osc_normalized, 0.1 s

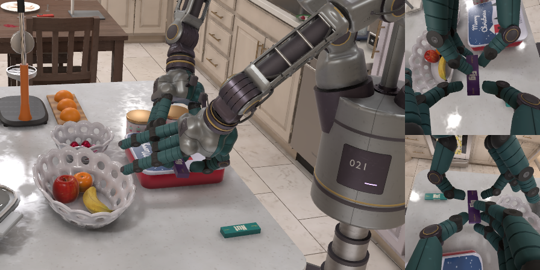R 564 -472 191, 59 30 -75, 63 -75 20, 28, tips 0 -24 231, 37 15 232, 0 32 237, -37 15 232. L 621 -431 179, -27 -49 -83, -65 73 -22, 47, tips 0 39 208, 37 -161 209, 0 -36 211, -37 -157 213. Camera 2016 159 994, -84 -32 -43, -40 91 10

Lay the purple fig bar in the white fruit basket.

[-0.001, -0.034, 0.043, -0.009, 0.019, -0.013, 0.87, 0.000, 0.000, 0.000, 0.000, 0.008, 0.000, 0.000, 0.000, 0.000, 0.000, 0.000, 0.000, 0.025, 0.061, 0.055, 0.017, 0.010, 0.014, 0.48, 0.000, 0.014, 0.043, 0.000, 0.000, 0.000, 0.000, -0.035, 0.063, 0.000, -0.008, -0.003]
